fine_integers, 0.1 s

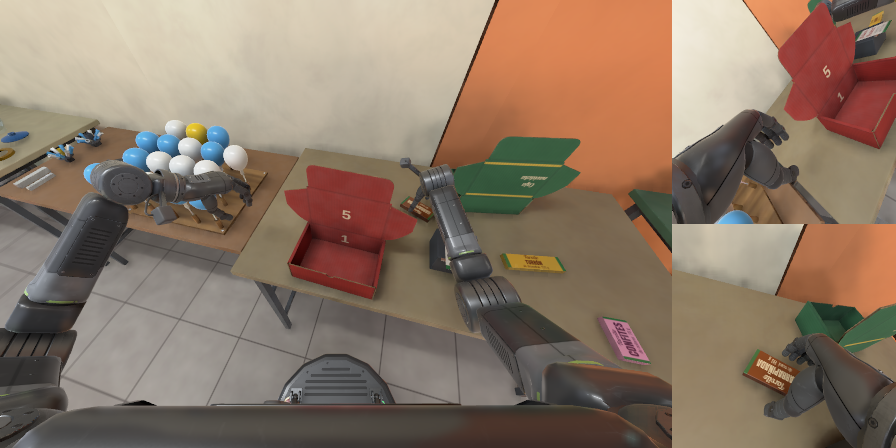R 637 -294 64, 13 14 -98, 72 -70 0, 80, tips 15 -1 125, 21 94 125, 4 94 126, -13 94 121, -28 95 107. L 466 251 212, 17 -17 -97, -66 71 -24, 42, tips 15 -18 125, 21 -75 125, 4 -75 125, -12 -76 122, -28 -78 109. Base. Head 0 50. Camera 77 1 633, 63 0 -78, 0 -100 0
63671,-29364,6430,-28121,-11903,-2725,7987,1463,-87,12451,2102,9361,12545,387,9438,12564,-1277,9431,12133,-2772,9489,10706,46571,25066,21229,-11083,28204,-3386,4201,1515,-1836,12457,2108,-7549,12540,394,-7527,12527,-1219,-7593,12188,-2768,-7787,10938,0,0,0,-11,8732

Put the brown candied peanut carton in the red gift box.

65638,-30444,3789,-28134,-11912,-2770,7579,1463,13,12451,2102,9178,12545,387,9238,12564,-1277,9131,12133,-2772,9389,10706,46614,25059,21206,-11082,28202,-3390,4211,1534,-1821,12474,2084,-7589,12539,391,-7520,12531,-1221,-7574,12184,-2762,-7771,10938,-3,13,-1,6,8703
